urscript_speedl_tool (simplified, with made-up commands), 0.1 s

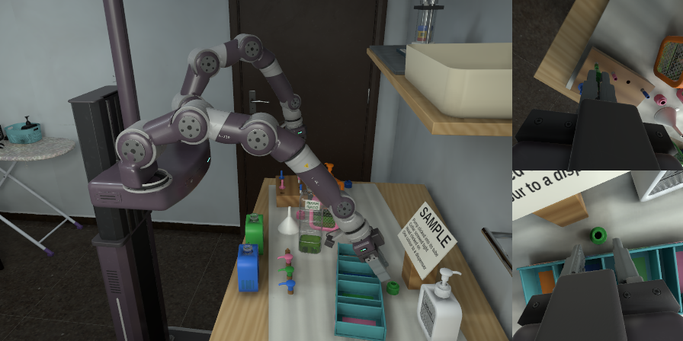R 319 664 849, 53 84 -11, -21 0 -98, 44. L 160 572 1495, 17 98 5, 31 0 -95, 7. Base. Camera 742, -1 40 92, 100 3 0

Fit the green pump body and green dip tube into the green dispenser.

right: speedl(in_tool([0.000, 0.000, 0.000, 0.00, 0.00, 0.00]), a=5)
right: rq_move(135)
left: speedl(in_tool([-0.005, 0.003, 0.025, 0.00, 0.00, 0.00]), a=5)
left: rq_move(255)
set_base([0.000, 0.000, 0.00])
